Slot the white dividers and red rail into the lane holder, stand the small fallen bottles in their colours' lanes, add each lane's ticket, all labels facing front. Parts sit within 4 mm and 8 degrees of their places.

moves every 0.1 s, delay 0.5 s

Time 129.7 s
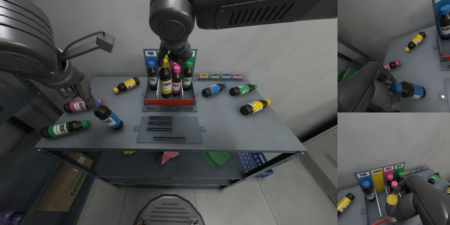C548 R496540351462584539572500569013t515528624i515566625m507545562r490542556l478542551e566495284 L444556312500600500558500419012t515472624i515434625m506455563r490457556l478458551e384514266 E502540

R503498515
R503498504501503500500
hold
hold
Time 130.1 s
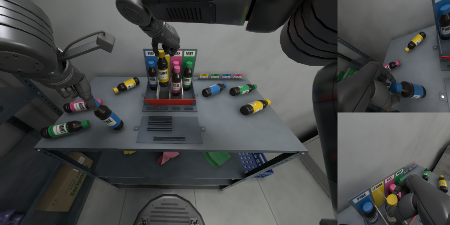C548 R495540369476585547589500546013t515528624i515566625m507545562r490542556l478542551e549502290 L444556312500600500558500419012t515472624i515434625m506455563r490457556l478458551e384514265 E502540

hold
hold
hold
R503499499
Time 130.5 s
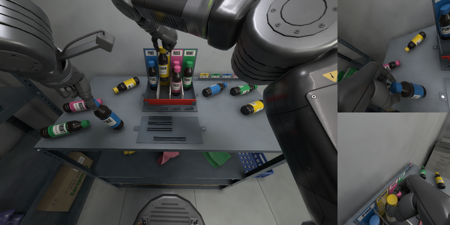C548 R495540377482585550594500534013t515528624i515566625m507545562r490542556l478542551e539511293 L444556311500600500558500419012t515472624i515434625m506455563r490457556l478458551e384513265 E502540

hold
Rt501516496r500501500
R501498498
hold
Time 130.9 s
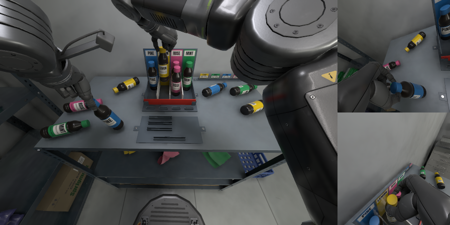C548 R495540377482585550594500534013t515528624i515566625m507545562r490542556l478542551e539511293 L444556311500600500558500419012t515472624i515434625m506455563r490457556l478458551e384514265 E502540

hold
R501498499500499500500
R501499501501498500500
R502499503501496501500e506505505
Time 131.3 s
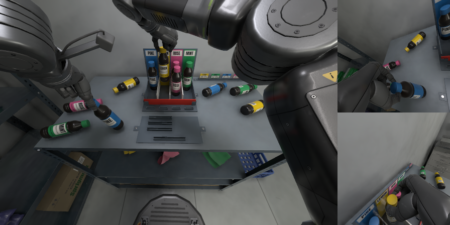C548 R495540377482585550594500534013t515528624i515566625m507545562r490542556l478542551e540511293 L444556311500600500558500419012t515472624i515434625m506455563r490457556l478458551e384513265 E502540

R502500505502495502500
R502503506502495502500
R501507505502496501500e508511507
R501510504501498501500
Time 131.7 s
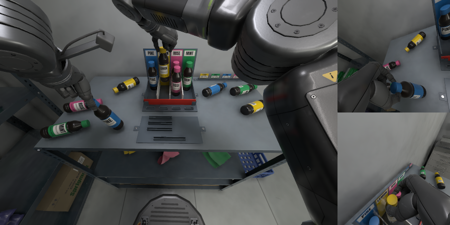C548 R495540377482585550594500535013t515528624i515566625m507545562r490543556l478542551e540511293 L444556311500600500558500419012t515472624i515434625m506455563r490457556l478458551e384513265 E502540

R501510503
R501507501
hold
hold
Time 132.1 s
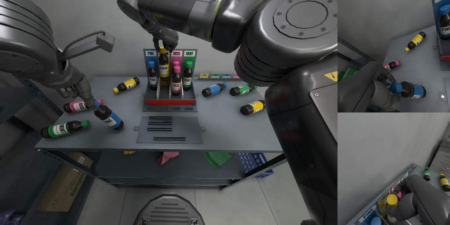C548 R495541380477583550592500540013t515528624i515566625m507545562r490543556l478542551e543513296 L444556312500600500558500419012t515472624i515434625m506455563r490457556l478458551e384514265 E502540

hold
hold
hold
R502497498
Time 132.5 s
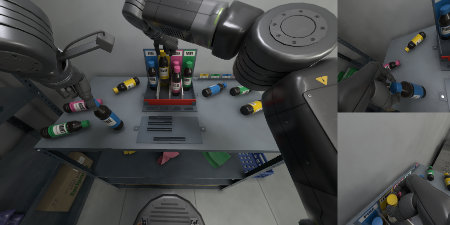C548 R495545381476583551591501541013t515528624i515566625m507545562r490543556l478542551e544516297 L444556312500600500558500419012t515472624i515434625m506455563r490457556l478458551e384514265 E502540

hold
hold
hold
R501503500500499500500e501507503
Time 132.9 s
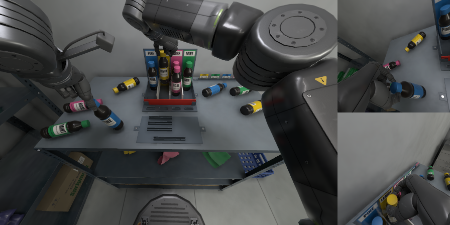C548 R495545381476583551591501541013t515528624i515566625m507545562r490543556l478542551e544516297 L444556312500600500558500419012t515472624i515434625m506455563r490457556l478458551e384514265 E502540

R501510501e503512505
R501519501500499501500e506519509
R502523501501500502500e509522510
R502520500502500502500e508519509
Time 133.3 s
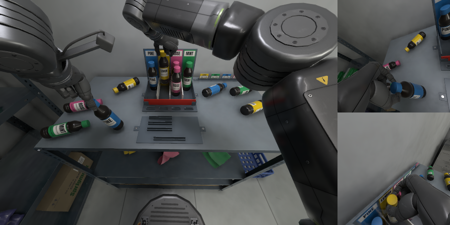C548 R495545381476583551591501541013t515528624i515566625m507545562r490543556l478542551e545516297 L444556312500600500558500419012t515472624i515434625m506455563r490457556l478458551e384514265 E502540

R502516498e508515505
Re504509503
R501501498501500501500
hold
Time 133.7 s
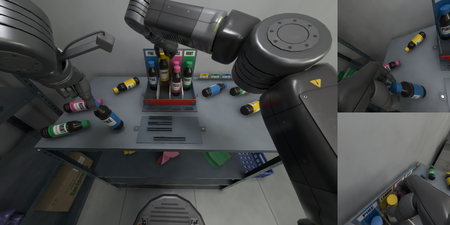C548 R495549382476583550591501542013t514528624i515566625m507545562r490543556l478542551e546519299 L444556312500600500558500419012t515472624i515434625m506455563r490457556l478458551e384514265 E502540

hold
hold
R502501499
R502503499501501500500
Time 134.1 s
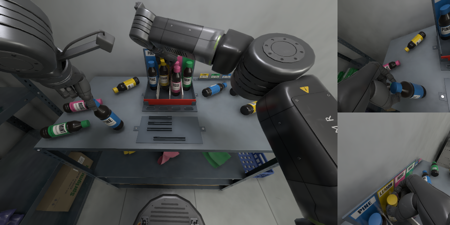C548 R495556382474582552591502542013t514528624i515566625m507545562r490543556l478542551e549525301 L444556311500600500558500419012t515472624i515434625m506455563r490457556l478458551e384514265 E502540

R502505499502501501500
R501506499502501501500
hold
hold
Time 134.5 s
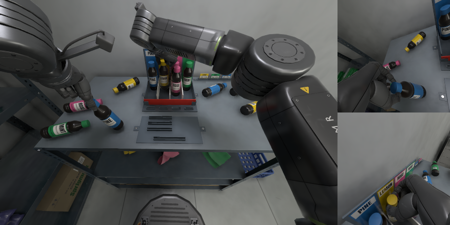C548 R495556382474581552591502542013t514528624i515566625m507545562r490543556l478542551e549525301 L444556311500600500558500419012t515472624i515434625m506455563r490457556l478458551e384514265 E502540

hold
hold
R500503499t501509498i501493499
R500504499t499500500i500500501
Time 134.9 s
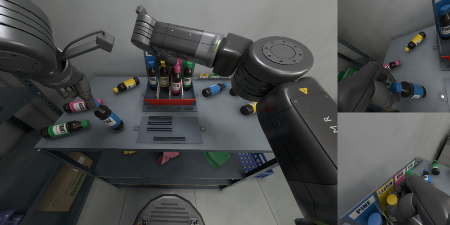C548 R495557382474580554591502541013t515528624i515565625m507545562r490543556l478542551e550526302 L444556312500600500558500419012t515472624i515434625m506455563r490457556l478458551e384514265 E502540

Rt500499500i500501500
Rt500498500i500501499
R501499499t500497500i500502499
R501495498t500497500i500503500 L501496498
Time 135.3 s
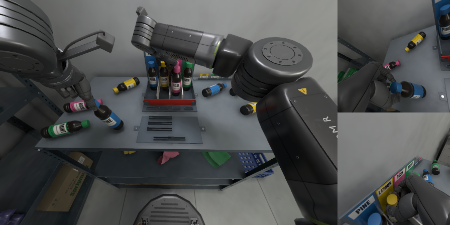C548 R495558383474580554591502541013t515528624i515565625m507545562r490543556l478542551e550526302 L444556312500600500558500419012t515472624i515434625m506455563r490457556l478458551e384514266 E502540

R501485498t500495500i500504501m500499505r500498503l501498503 L502489499
R501475495499499500500m500498507r500498506l501497504 L503480502502501498500
R501471478495493499500t500498500i500502500m500499508r500499505l500498504 L506471508510501487500
R502475457490486498500i500501500m499500506r500500503l501498503 L509468515518502475500
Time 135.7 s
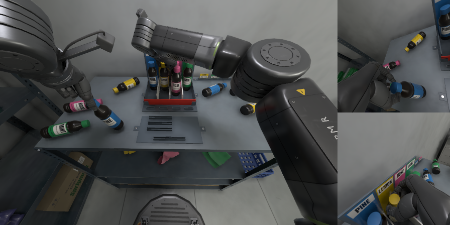C548 R495559382474580554591502541015t515526624i515567625m507545562r490543556l478542551e550527302 L444556312500600500558500419012t515472624i515434625m506455563r490457556l478458551e384514265 E502540

R502483439485479497500i500501500m499500505r500500502l501499503e540482494 L515473524523503467500
R502491432483475495500m500500502r500500502l501499503e540485493 L520481533523504466500
R506498436482472493500m500500502r500500502 L526489541518505472500
R512503446482472492500r500500502l500500502 L529494546512505480500e503508512
